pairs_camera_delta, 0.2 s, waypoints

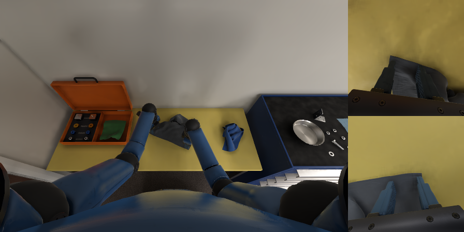R 91 173 917, 0 54 84, -41 76 -49, 44. L -134 88 970, 0 54 84, 58 -68 44, 42. Base. Head 0 57. Camera 887, 0 -54 -84

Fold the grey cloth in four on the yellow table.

R: position x=+0 y=+2 z=+3 | L: position x=+0 y=+2 z=+4 | base forward=+0 left=+0 turn_left=+0.0
